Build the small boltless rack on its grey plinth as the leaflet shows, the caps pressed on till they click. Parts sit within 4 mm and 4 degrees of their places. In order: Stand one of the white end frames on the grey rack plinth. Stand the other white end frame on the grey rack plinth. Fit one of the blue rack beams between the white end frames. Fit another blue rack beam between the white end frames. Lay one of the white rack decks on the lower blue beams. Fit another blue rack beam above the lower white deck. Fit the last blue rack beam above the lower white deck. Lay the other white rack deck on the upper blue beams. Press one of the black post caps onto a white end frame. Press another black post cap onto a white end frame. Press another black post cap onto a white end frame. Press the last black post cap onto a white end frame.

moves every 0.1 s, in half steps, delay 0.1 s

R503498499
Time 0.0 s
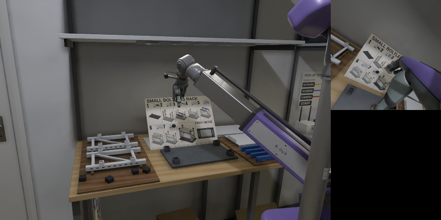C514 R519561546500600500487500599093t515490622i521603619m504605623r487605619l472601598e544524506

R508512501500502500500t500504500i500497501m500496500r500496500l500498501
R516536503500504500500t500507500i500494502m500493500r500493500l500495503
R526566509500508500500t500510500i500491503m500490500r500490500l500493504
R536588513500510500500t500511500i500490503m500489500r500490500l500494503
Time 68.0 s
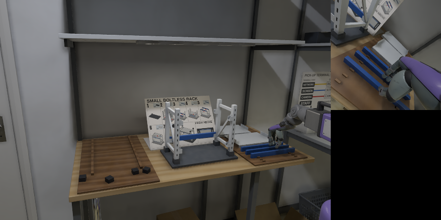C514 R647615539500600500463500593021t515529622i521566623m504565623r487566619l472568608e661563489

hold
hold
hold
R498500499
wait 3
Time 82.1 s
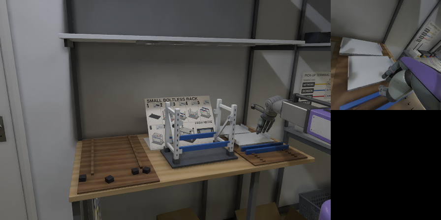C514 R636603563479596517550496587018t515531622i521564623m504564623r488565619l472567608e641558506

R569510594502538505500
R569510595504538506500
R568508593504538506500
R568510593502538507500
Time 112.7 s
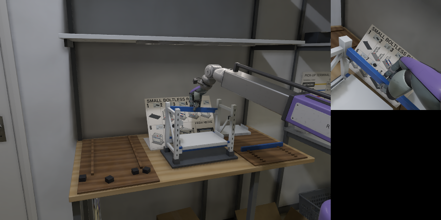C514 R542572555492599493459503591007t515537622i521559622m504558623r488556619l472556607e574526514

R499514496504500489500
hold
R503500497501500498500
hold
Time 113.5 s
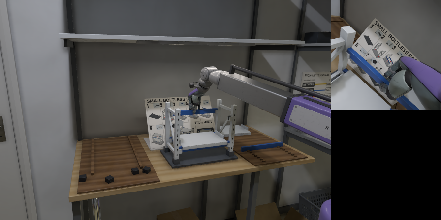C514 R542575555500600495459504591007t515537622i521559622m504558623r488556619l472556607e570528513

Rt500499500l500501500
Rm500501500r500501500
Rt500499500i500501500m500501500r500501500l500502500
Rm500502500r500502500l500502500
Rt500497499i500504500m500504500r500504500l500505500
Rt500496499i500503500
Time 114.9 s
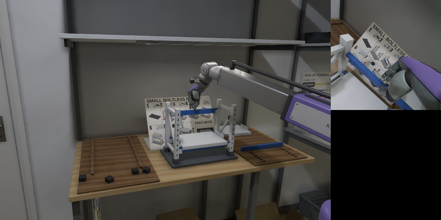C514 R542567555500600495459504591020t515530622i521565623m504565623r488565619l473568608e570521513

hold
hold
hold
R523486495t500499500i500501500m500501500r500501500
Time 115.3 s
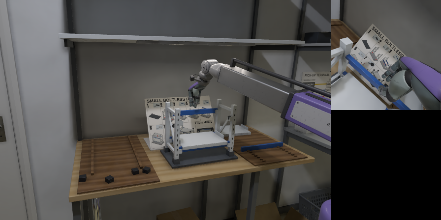C514 R542566555500600495459504591020t515530622i521565623m504565623r488565619l473568608e570521513

R546472490
R575458485502502501500
R593454481502504501500
R606460481
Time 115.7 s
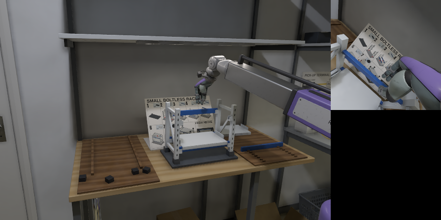C514 R555560553500600496460503592021t515529622i521566623m504566623r488566619l473568608e582515510

R610466483500502500500
R612480488500502500500
R615492491
R615510493503502499500
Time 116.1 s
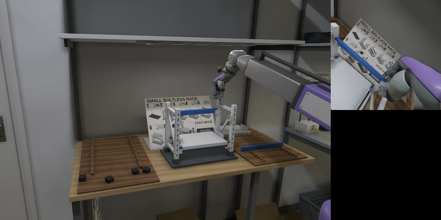C514 R578555551499600497461503592021t515529622i521566623m504566623r488566619l473568608e603512506

R611526496
R608542501501502498500
R602554503500502500500
R593564506
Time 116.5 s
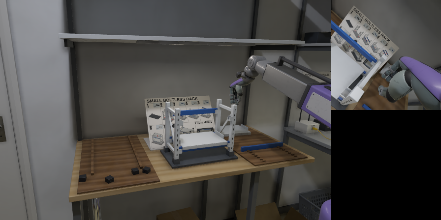C514 R600564551499600498463502593021t515529622i521566623m504566623r488566619l473568608e621520504

R588572509501502498500
R581578511
R575582511503500499500
R573584510
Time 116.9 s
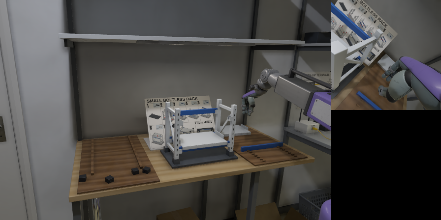C514 R617580554500600499463501593021t515529622i521566623m504566623r488566619l473568608e635534506

R575586511
R574584513
R572586512
R568584511503502499500
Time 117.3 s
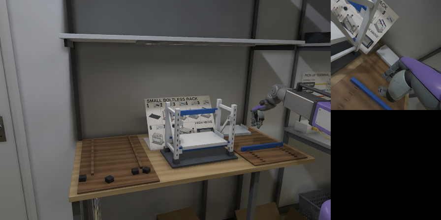C514 R630596557500600499463501593021t515529622i521566623m504566623r488566619l473568608e645546507

R564582509
R544568507
R520552503
R507528498
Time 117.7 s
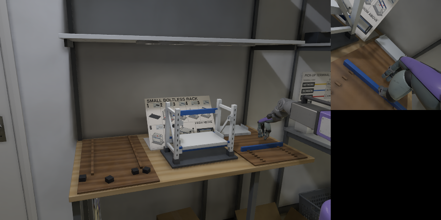C514 R641614559500600500464500593021t515529622i521566623m504566623r488566619l473568608e655563509

hold
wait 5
R501498498
hold
hold
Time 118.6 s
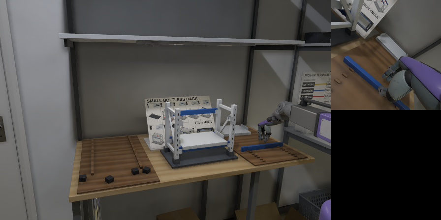C514 R641615559500600500464500593021t515529622i521566623m504566623r488566619l473568608e655564509

R500514500
R500528500
R500534500
R500532500
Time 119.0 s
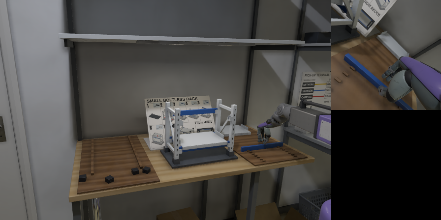C514 R641619559500600500464500593021t515529622i521566623m504566623r488566619l473568608e655566509

R501530498
R501524498
R501512498
hold
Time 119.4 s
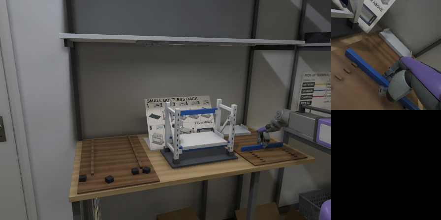C514 R640625559500600500464500593021t515529622i521566623m504566623r488566619l473568608e655572509

hold
Rt500504500i500494499m500497500r500497500l500496500
Rt500506500i500493499m500495500r500495500l500495500
hold
Rt500505500i500496499m500495500r500495500l500496500
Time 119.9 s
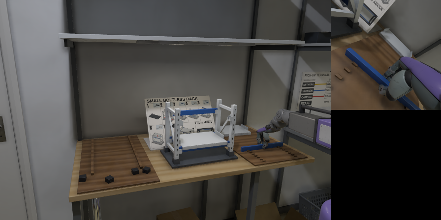C514 R640625559500600500464500593012t515534622i522560622m504562623r488562619l473563608e655572509

Rt500504500i500501500m500495500r500495500l500497500
Rt500499499m500495500r500495500l500496500
Rt500502499i499503501m499500500l500496500
Rt501510496i499498499m500498498
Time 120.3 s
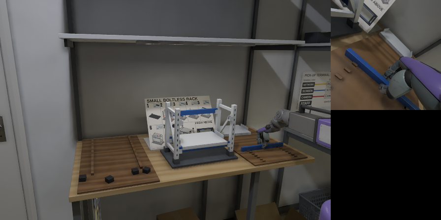C514 R640625559500600500464500593011t515534622i521562622m504558624r488557620l473559608e655572509

Rt502520492i499493498m500496497r500498499
Rt503524490i500489497m501494497r500497499
Rt502521491m500493497r500495498
Rt502520491
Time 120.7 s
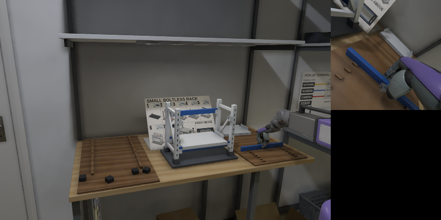C514 R640625559500600500464500593007t515538621i521560622m504559623r487558620l473557608e655572509

Rm500492497r501495498
hold
R501486498
R501462498
R503446499
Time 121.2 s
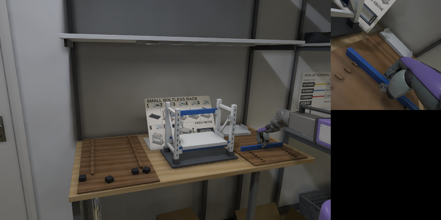C514 R640624559500600500464500593007t515538621i521560622m504559623r488558619l473557608e655570509

R503442499
R501458498i499489497r500498499
R501476498
Rt500519492
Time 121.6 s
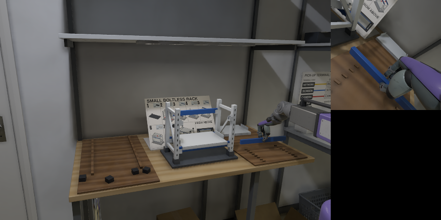C514 R640614559500600500464500593007t517538621i521561622m504558623r488556619l473557608e655563509

hold
hold
R496482482502496501500
R488466460503492499500
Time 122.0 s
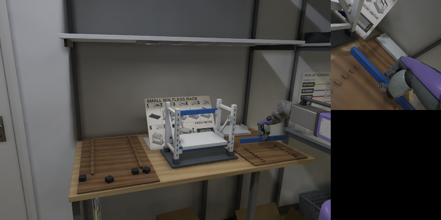C514 R640614559500600500464500593007t516538621i521561622m504558623r488556619l473557608e655562508

R479446438506488496500
R473434425506486496500
R469428418506486496500t499518492r500499500
R465426418508486494500
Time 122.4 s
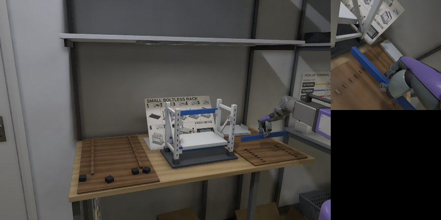C514 R636603546503600504456497590007t516538621i521561622m504558623r488556619l473557608e651553493

R460426421508486494500
R452426424506486494500t499518492r500497499
R445428433506488496500
R437428436506490496500
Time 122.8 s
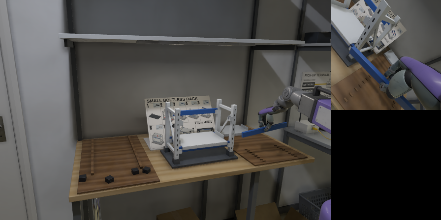C514 R628589532506599510448495585007t516538621i521561622m504558623r487556619l473557608e646544480

R429430442506492494500
R424432451508494494500
R414436460508496496500
R409442469506496496500
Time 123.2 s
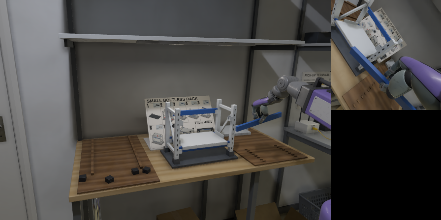C514 R612573519510598517443492582007t516538621i521561622m504558623r487556619l473557608e631531466

R403446480506500496500
R400448489508502496500t498517492m501492496r501497499
R398454497508504496500
R398460503507504498500
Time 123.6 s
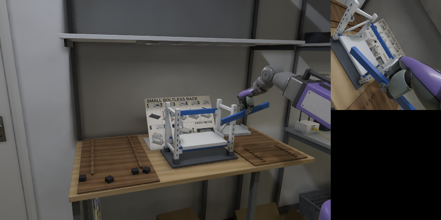C514 R591563515514597521443490581007t516538621i521561622m504558623r487556619l473557608e612523463

R397466511507506498500
R395470517505508498500
R402476519503510499500
R415486520499510497500
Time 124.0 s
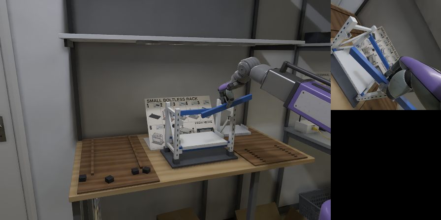C514 R569556518517595524447488584007t516538621i521560622m504558622r488556619l473557608e591518466

R433500517493508496500
R447512513485506495500
R463516510482506496500
R474516508484504497500
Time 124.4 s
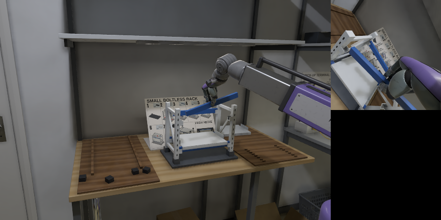C514 R556557521522596516452496588007t516538621i521560622m504558622r488556619l473557608e576517473

R487510502491502497500
R496502499
hold
hold
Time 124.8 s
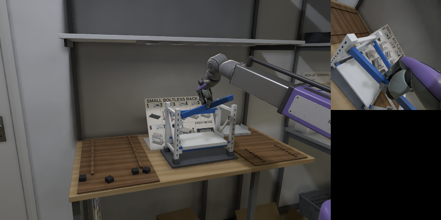C514 R553560522524597510453503588007t516538621i521560622m504558622r488556619l473557608e573517476

Rt497518493m500493497r500498499
hold
R504496499
hold
hold
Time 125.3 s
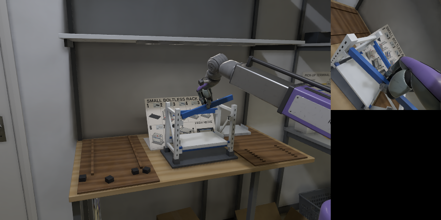C514 R553559522524597510453502588007t515537622i521560622m504558623r487556619l473557608e573517476

hold
R497504497498504499500
R493512496496508499500
R493520496496506499500
R497524497
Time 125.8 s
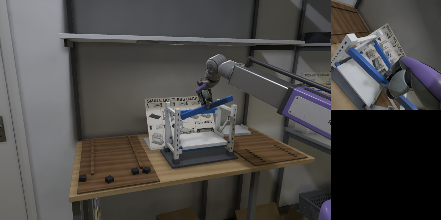C514 R552562521525597507456504590007t515537622i521560622m504558623r487556619l473557608e571518476

R501516498
hold
hold
hold
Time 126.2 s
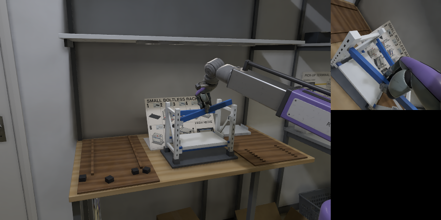C514 R551565521525597507456505590007t515537622i521560622m504558623r487556619l473557608e571521476

R503506499499502504500
R504514499495502509500
R506518500494500513500
R507516498495500515500
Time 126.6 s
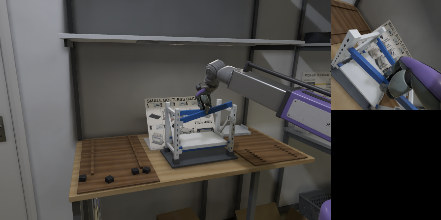C514 R552568521520598504457505590007t515537622i521560622m504558623r487556619l473557608e573523477

R507516498496500518500
R506518500495500520500
R506518500494500517500
R506518500494500517500
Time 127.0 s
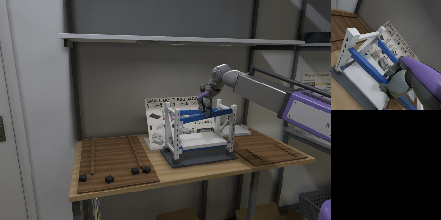C514 R552572521508600500456503590007t515537622i521560622m504558623r487556619l473557608e579526478

R506514500495500515500
R507512498498500512500
hold
R505500498499500502500
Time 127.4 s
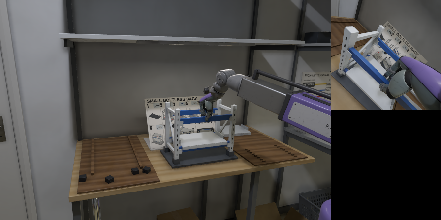C514 R552575521500600498456502590007t515537622i521560622m504558623r487556619l473557608e583530479

R503498499
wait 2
Rt499509496i500494498m501496498r500499500
Rt500499500i500499500m500499500r500500501
Ri500501500m500501500r500501500l500501500
Ri500501500
R503500497t499500500i500501500m500501500r500501499l500502500
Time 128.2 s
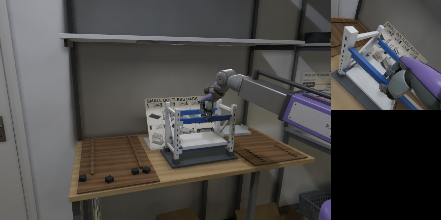C514 R552575521500600498456502590010t515535622i521562623m504560623r487557619l473558608e583529479

Rt500499500i500501500m500501500r500502500l500502500
Rt500495500i500506500m500505500r500505500l500505500
Rt500494500i500507500m500506500r500507500l500507500
Rm500504500
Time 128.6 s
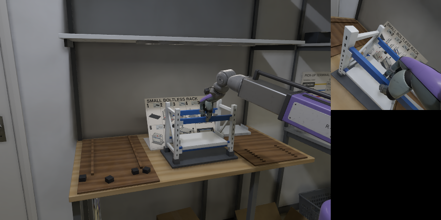C514 R552575521500600498456502590018t515532622i521567623m504564623r487562619l473563608e583530479

Rt500498500i500501500l500505500
R503488499
R503470499i500497500l499502500
R503458499
